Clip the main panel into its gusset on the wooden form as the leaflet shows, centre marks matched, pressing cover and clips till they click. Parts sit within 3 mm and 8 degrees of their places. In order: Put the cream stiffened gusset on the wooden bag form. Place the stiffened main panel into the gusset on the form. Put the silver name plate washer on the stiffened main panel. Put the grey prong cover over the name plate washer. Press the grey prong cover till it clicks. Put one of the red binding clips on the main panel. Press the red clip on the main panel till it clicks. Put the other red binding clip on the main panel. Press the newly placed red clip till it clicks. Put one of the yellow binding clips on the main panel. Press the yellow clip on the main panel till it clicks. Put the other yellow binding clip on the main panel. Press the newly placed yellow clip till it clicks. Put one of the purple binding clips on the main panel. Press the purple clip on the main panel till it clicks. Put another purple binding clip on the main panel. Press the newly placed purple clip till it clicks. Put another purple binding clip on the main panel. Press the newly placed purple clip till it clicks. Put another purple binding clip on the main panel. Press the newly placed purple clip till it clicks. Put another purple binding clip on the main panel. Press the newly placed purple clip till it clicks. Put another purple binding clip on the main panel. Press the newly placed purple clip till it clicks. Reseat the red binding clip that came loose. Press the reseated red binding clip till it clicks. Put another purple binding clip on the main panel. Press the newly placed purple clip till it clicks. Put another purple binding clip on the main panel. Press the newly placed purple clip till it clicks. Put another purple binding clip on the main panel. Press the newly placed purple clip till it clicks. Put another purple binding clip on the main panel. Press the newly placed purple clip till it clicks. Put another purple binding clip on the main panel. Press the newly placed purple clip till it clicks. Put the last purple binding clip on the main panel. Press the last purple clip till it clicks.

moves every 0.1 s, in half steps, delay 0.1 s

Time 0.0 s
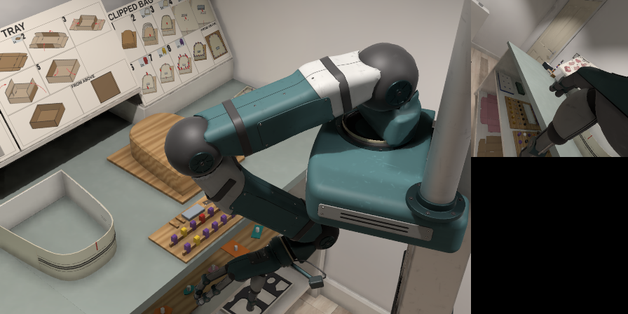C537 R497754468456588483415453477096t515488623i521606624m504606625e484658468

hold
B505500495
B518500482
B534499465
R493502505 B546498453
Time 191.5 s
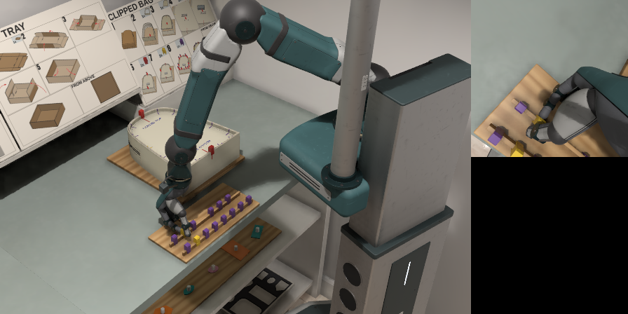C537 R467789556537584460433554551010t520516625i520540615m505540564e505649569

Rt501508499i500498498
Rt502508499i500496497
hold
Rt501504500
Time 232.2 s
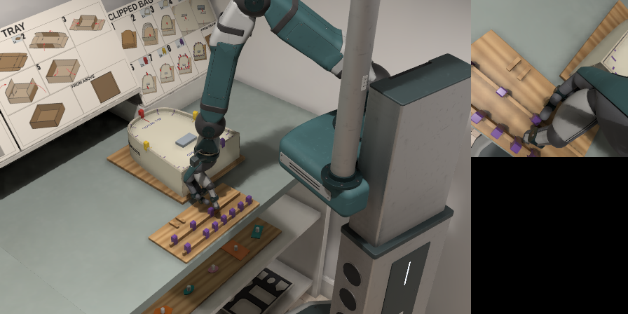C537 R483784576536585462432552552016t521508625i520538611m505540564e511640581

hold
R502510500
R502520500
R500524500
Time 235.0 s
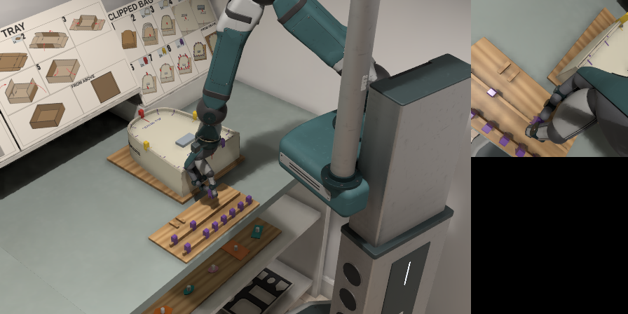C537 R484774582535586463432551553008t522515625i520537611m505540564e517634584

R512418589504500497500
R520436604504500497500
R529462615504500499500
R534486621504500499500
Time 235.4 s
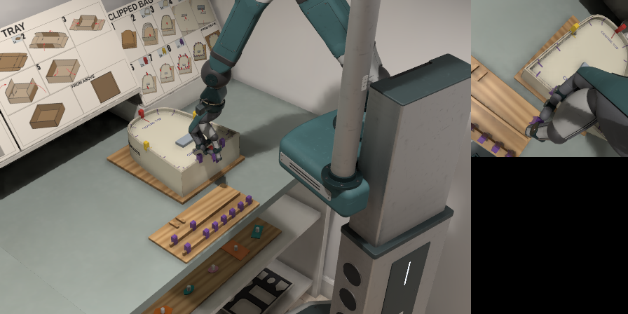C537 R486759601535587465432549554008t522516625i520537611m505540564e531623590

R536502624504500497500
R534512625504498497500
R533520613504498497500
R529524595504500499500
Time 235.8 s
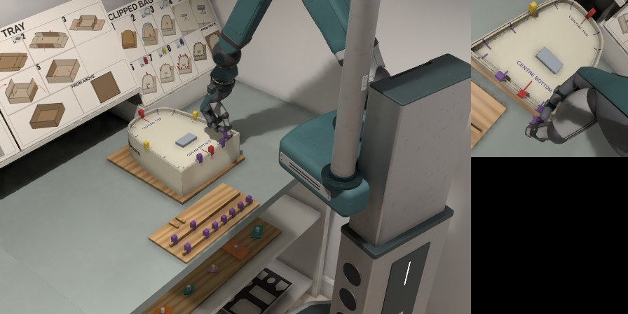C537 R493759622536587467433549556008t522516625i520537611m505540564e535624601

R518528560
R510528531
R506520511
R503508504
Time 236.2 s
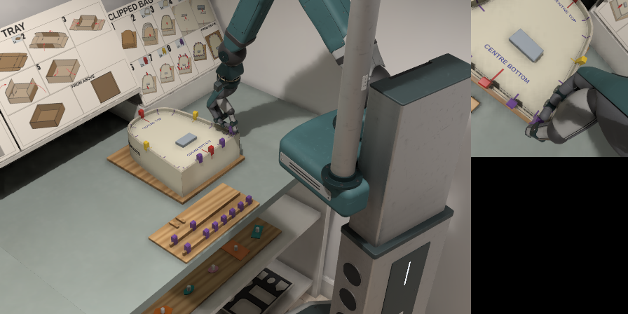C537 R497764636537588468433548557008t522516625i520537611m505540564e535628610

hold
hold
R498500502500502500500
R499502504500504500500
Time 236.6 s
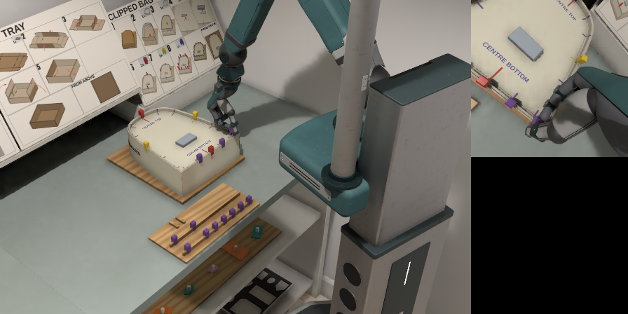C537 R497765636536588469433548557008t522516625i520537611m505540564e534629610

R501506504500506500500
R500508502
R502510500
R502510500
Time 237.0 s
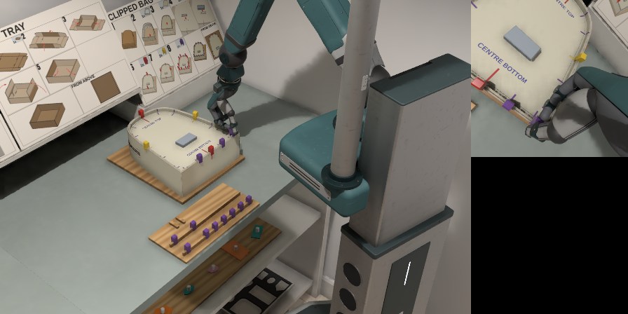C537 R497766636535588467435548559008t522516625i520537611m505540564e534629611

hold
R500502500
hold
hold
Rt502490500i500499500
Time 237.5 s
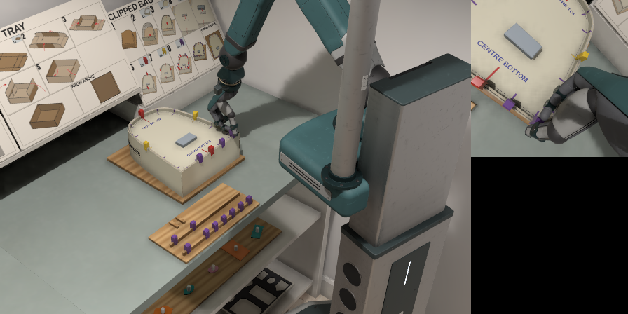C537 R497767636535588467435548559008t522516625i520537611m505540564e533630612

Rt504490499i500499500
Rt504490499i500501500
Rt499493499
Rt496498500i500501501
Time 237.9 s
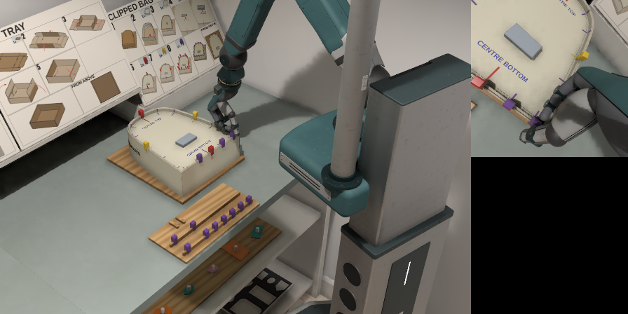C537 R497767636535588467435548559017t525506625i520536611m505540564e533630612

Rt496501500i500501501
Rt497503501
Rt499503500
Rt499503500
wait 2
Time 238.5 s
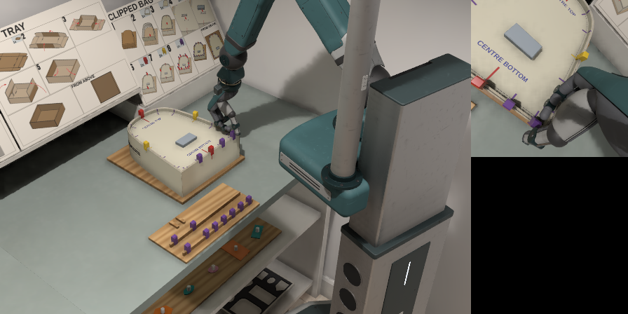C537 R497767636535588467435548559017t521507625i520538611m505540564e533630612

hold
R498488502
R500478500498500498500
R510474481495498495500
R525476458491498489500
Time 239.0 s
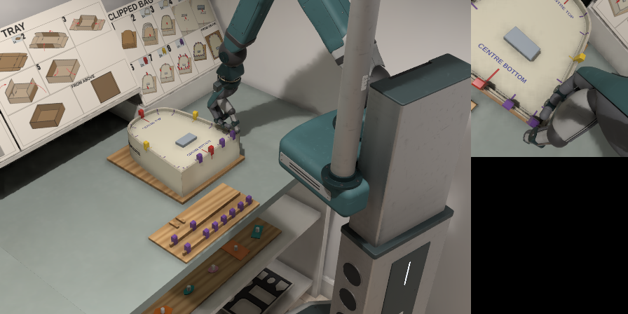C537 R497764636536587467435549558016t521508625i520538611m505540564e534629611

R533482447488496485500
R535492447488496485500
R525506460492496489500
R513514478495498495500
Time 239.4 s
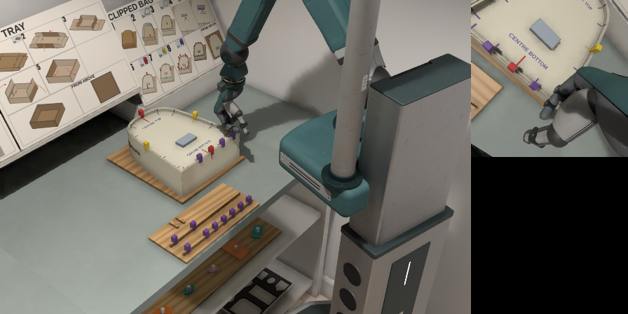C537 R503761626544582462438558553016t521508625i520538611m505540564e536626607

R505518491
R502518498
R500516500
R500514500
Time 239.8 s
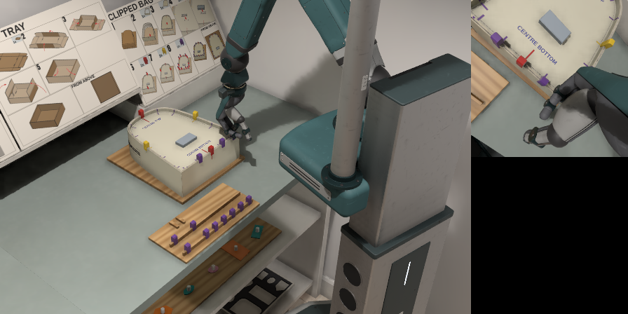C537 R505765623546580461439560552016t521508625i520538611m505540564e534627607

R502518500m501501501
R504522497m501502503
R506524497m501504506
R507524495m500504507
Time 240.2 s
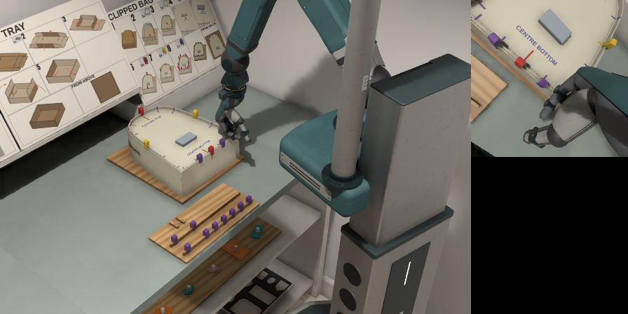C537 R504766624545581462438559552015t521508625i520538611m506538560e533628608

R507524495m500504507
Rm499503507
Rm498503507
hold
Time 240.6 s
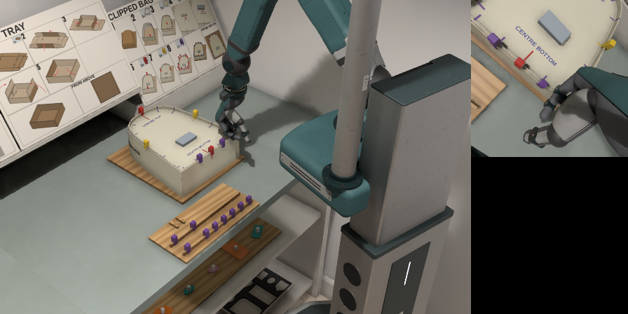C537 R504766624543582463437557553015t521508625i520538611m506538559e533628608

R507520495t500499500m499501502
R507508493
R507492489m501501502
R497472474
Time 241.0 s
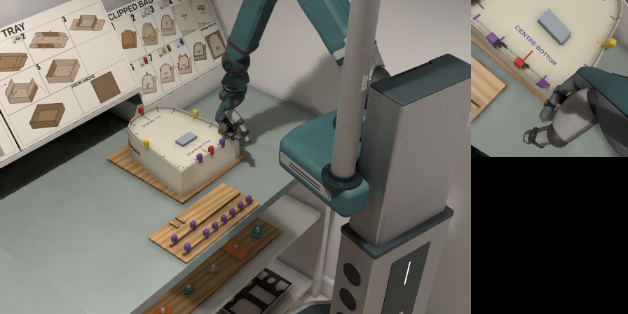C537 R504766624544581462438558553015t521508625i520538611m505538559e534628608

R478460454m501501502
R456470425500500500500m500501502
R441488401500500502500m500501502
R433502386501500504500m500501502
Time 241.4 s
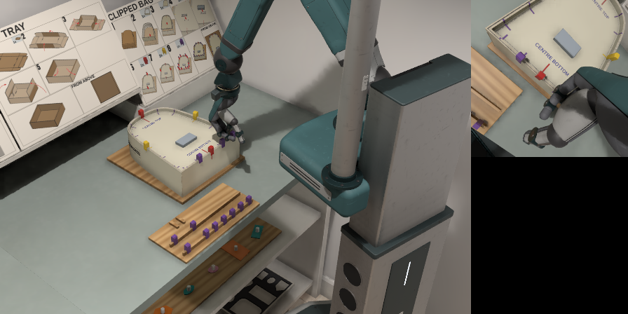C537 R500760615545580461439559552016t521508625i520538611m506539562e534624601

R430508382
R430516382501502504500
R430524384501502504500
R431536386499500506500
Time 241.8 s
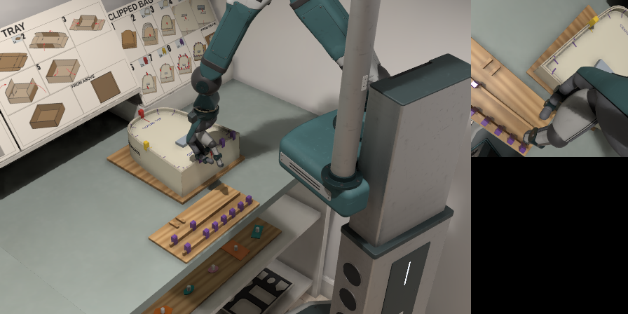C537 R484762588543581462437558552016t521507625i520538611m506540563e527626588

R433546388499500506500
R435552390499502506500
R437556391499502506500
R442556399
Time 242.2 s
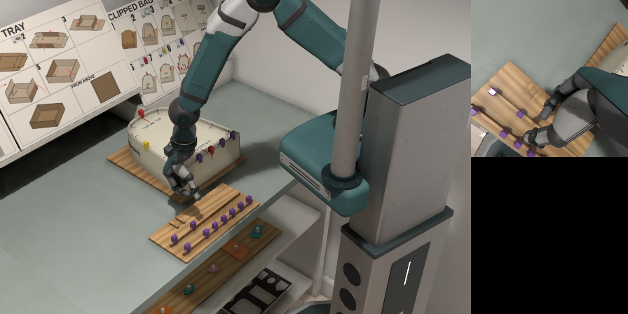C537 R472770568542582461436557552016t521507625i520538611m506540563e516635576

R450552412499500504500
R466544444
R482536472499502504500
R495520491
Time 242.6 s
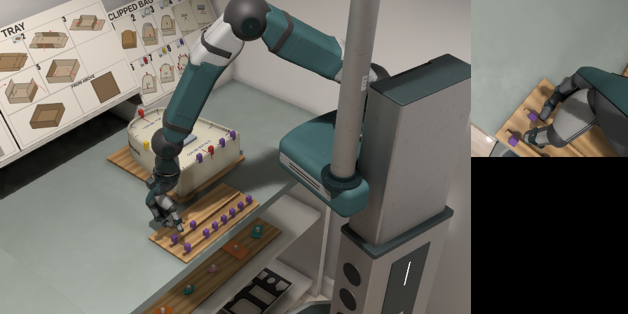C537 R461782550540583460435556551016t521507625i520538611m506540563e507646566

hold
hold
R500500502
hold
hold
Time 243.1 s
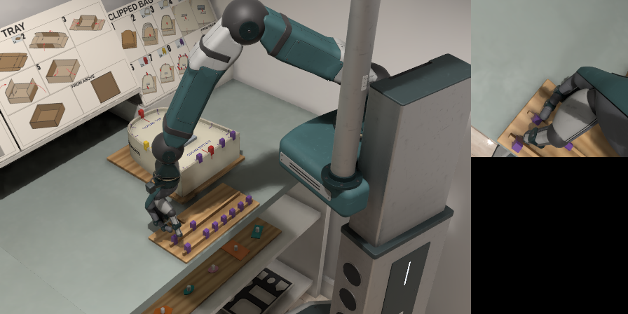C537 R461784550539583460434555551016t521507625i520538611m506540563e506648565

R500512500500498500500
R502524500
R502530500
R500526500
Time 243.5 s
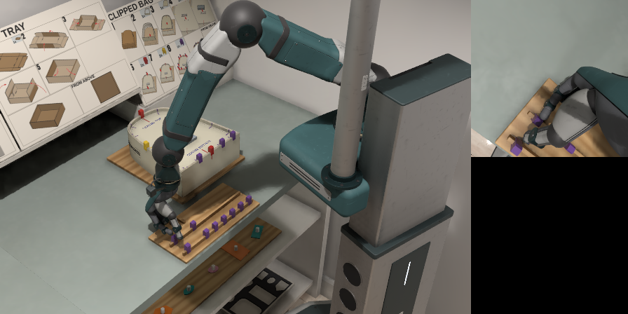C537 R461786550539583460434555551016t521507625i520538611m506540563e505650565

R500516502
R500506502
hold
hold
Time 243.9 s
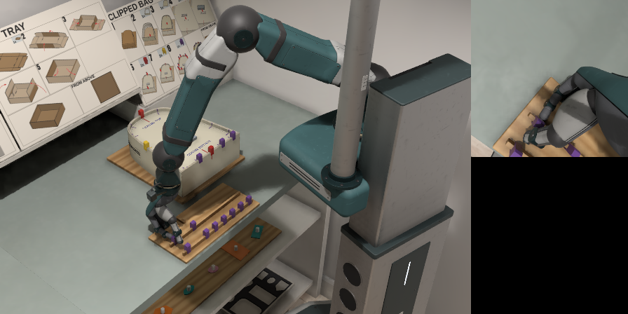C537 R461790550539583460434555551016t521507625i520538611m506540563e503652565

Rt500510500
hold
Rt500509500
Rt500508500
hold
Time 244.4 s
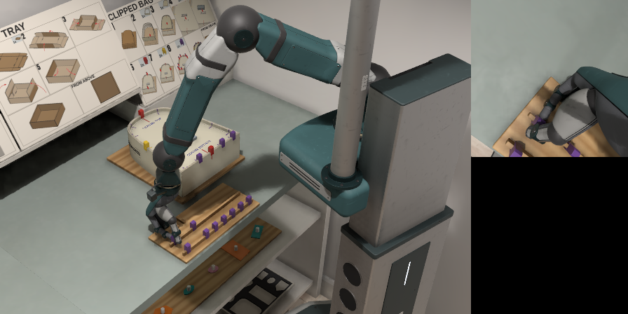C537 R461790550539583460434555551009t521515625i520538612m506540563e503652565

Ri500499500
Rt501506500i500498500
Rt502506500i500497499
Rt502505500
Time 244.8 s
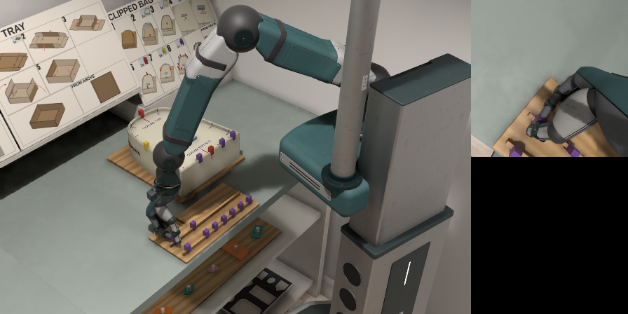C537 R461789550539583460434555551008t521517625i520539613m506540563e503652565

hold
hold
R500494498
R500484500
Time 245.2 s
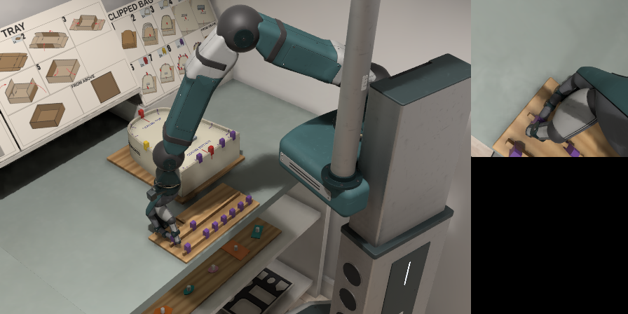C537 R461789550539583460434555551008t521516626i520538613m506540563e503652565

R500470502500498500500
R499460508500492500500
R494460529502472500500t497502500i500499499
R487462552506446501500
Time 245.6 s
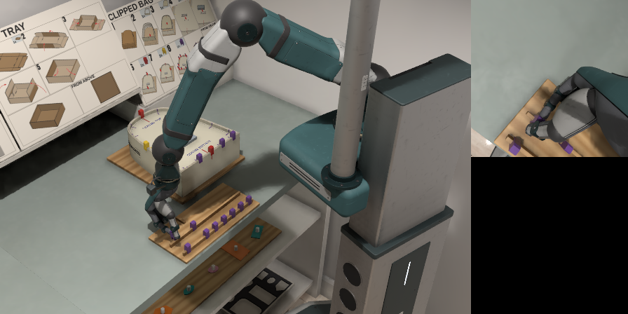C537 R461784550540583461433555549007t522517626i520539613m506540563e506648566

R481460571508426501500t497502499
R480456581508416501500t499502499i500498498
R483454583510414499500t501502499
R487454582510412499500t502503500i500497498
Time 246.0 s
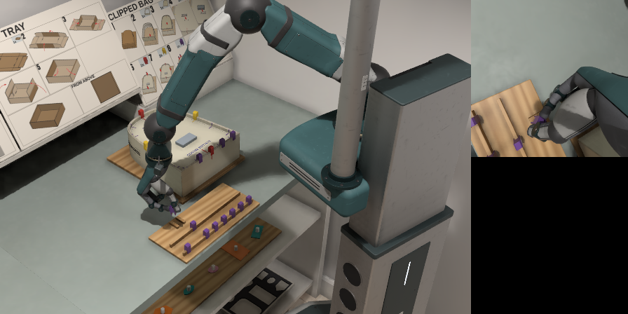C537 R458777562550585483418553522008t519517625i520539613m506540563e508644573

R489456584510410499500
R493458582508412499500
R496464575508420499500
R500472563506432499500
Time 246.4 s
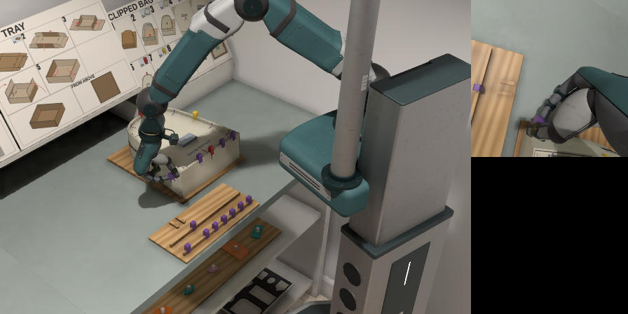C537 R456766583547584526423554467008t521517625i520539613m506540563e511641579

R499494540504456499500
R501512520502480500500
R501514508
R501506504
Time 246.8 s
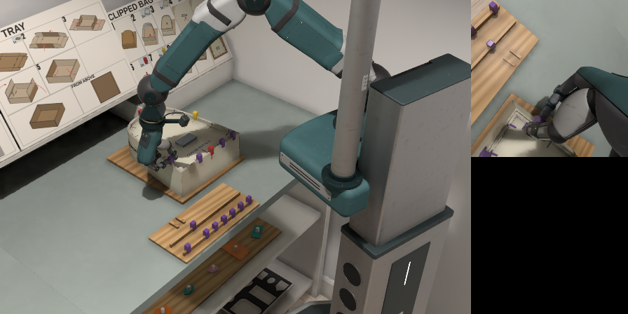C537 R455764593536583543437555445007t521517625i520539613m506540563e512640583

R500500502500500500500
hold
hold
R502500502500502500500
R504502503500506500500
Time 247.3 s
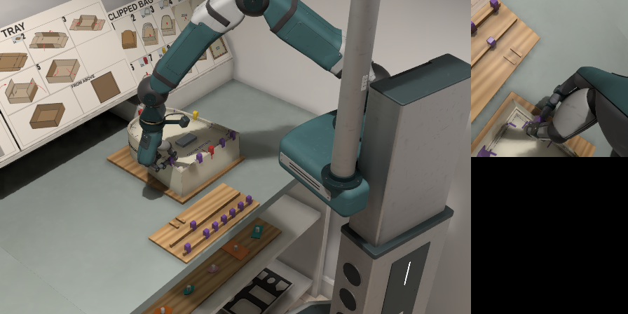C537 R455765594536583543438556444007t521517625i520539613m506540563e511640583

R504506503500506500500
R502510502
R502512502
R502512502
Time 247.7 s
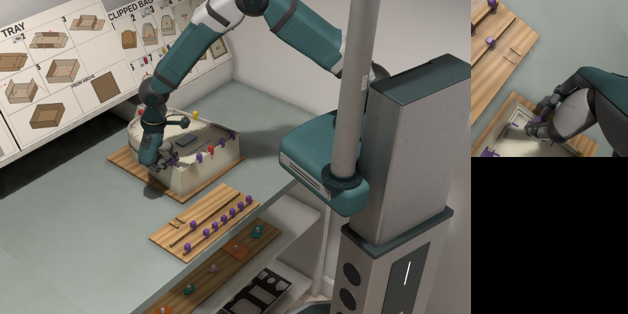C537 R456766594537583542436555446007t521517625i520539613m506540563e511641584

hold
hold
hold
Rt503490500i500499499
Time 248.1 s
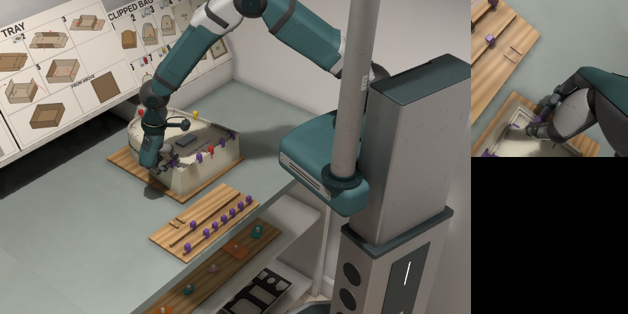C537 R456768594537583542436556446007t521517625i520539613m506540563e510641584

Rt504490499i500499498
Rt504490499i500499498
Rt500493499
Rt497498500i500500501
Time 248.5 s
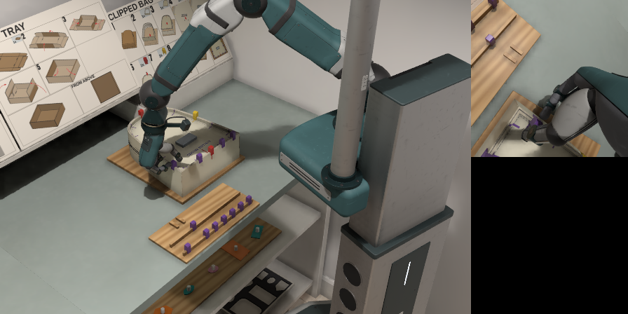C537 R456768594537583542436556446016t525508625i520538611m506540563e510641584

hold
Rt497502501
Rt498502500
Rt499502500
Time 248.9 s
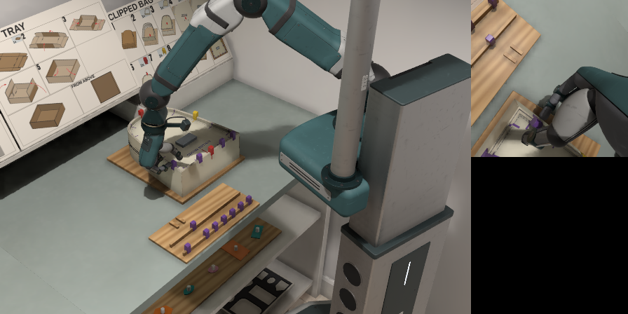C537 R456768594537583542436556446018t521506625i520538612m506540563e510641584

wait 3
R500490500t500501500
R500478500500500498500
R515468506499500492500
R533466518498500486500
